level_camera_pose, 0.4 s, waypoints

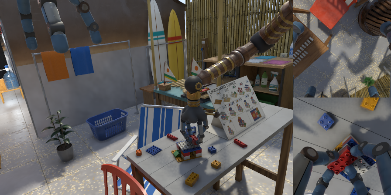R 191 552 893, 0 100 0, -97 0 -24, 25, tips 0 -22 178, 38 0 178, 0 22 178, -39 0 178. L -200 8 395, 0 100 0, 78 0 63, 195, tips 0 110 179, 110 0 179, 0 -110 179, -110 0 179. Base. Camera 642, -3 33 94, 100 10 0
R548638473500600500403500476025t500500500i500500500m500500500r500500500 L450502349500600500578500563195t500500500i500500500m500500500r500500500 B500500500

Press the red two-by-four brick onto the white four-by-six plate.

R547641473500600500403500476010t500522487i467500483m500468479r533500483
